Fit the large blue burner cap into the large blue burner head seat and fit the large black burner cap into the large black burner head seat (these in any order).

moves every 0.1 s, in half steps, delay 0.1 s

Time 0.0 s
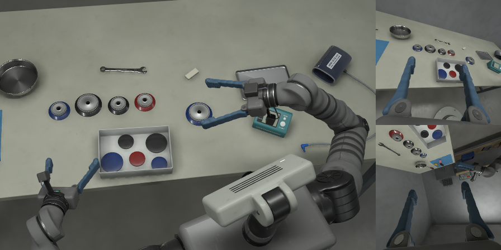C562 R526806432409541508489494401124e642840433 L435844402511543590599485495124e439855271

hold
R490510499501496495500
R473524498504492488500
R450542497507486480500
R432556496510482473460
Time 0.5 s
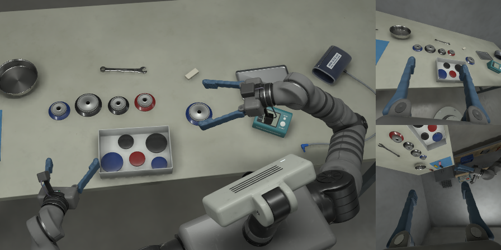C562 R524808432410544506492496400124e641839435 L435844402511543590599485495124e439855271

R421566496511478468460
R418570495513476464474
R416572496513476464500
R418572495513476464500
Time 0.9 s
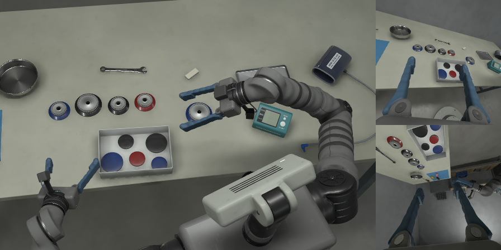C562 R511819431420560498505503400084e629833443 L435844402511543590599485495124e439855271

R418572495513476464500
R418570495513476464500
R416570496513476464500e384456520
R416570496513476464500
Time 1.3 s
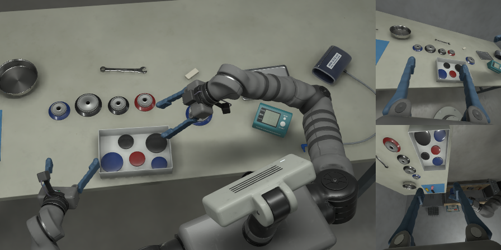C562 R496831430435576493520508402082e611825449 L435844402511543590599485495124e439855271

R416570496513476464500
R419570497513478464500
R419570497513478464500
R419570497514478466500
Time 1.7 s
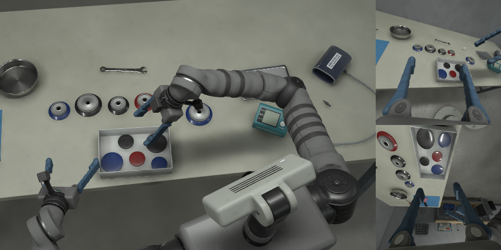C562 R482844430455589491536509407082e591817450 L435844402511543590599485495124e439855271

R422572498514476466500
R425574498514476466500
R429580498514476466500
R436586498513476467500e374482433
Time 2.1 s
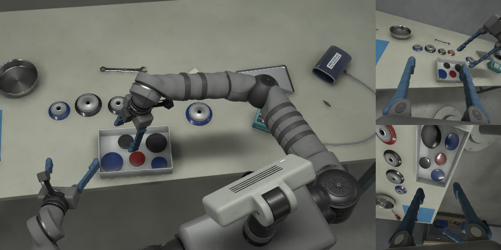C562 R469856429476597493551506414082e569809445 L435844402511543590599485495124e439855271

R448592498513476467500e383496425
R460598499512478470500
R471592499512484477500
R483580499508490486500
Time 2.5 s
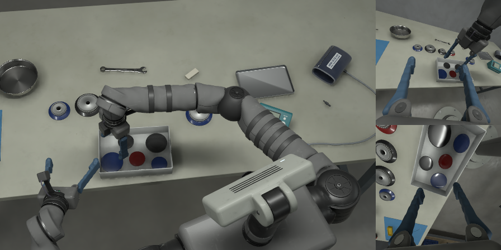C562 R460872429496600498563501422082e548806433 L435844402511543590599485495124e439855271

R491556501504496495500
R496532500
hold
hold
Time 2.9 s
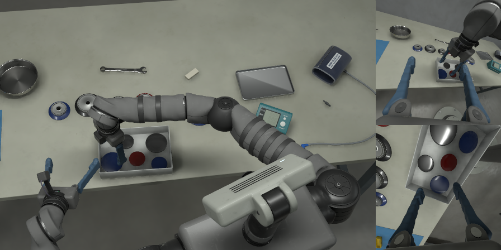C562 R458881429501600500565500424082e541810426 L435844402511543590599485495124e439855271

R500500500
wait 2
R500508496
R499518494
R499532494
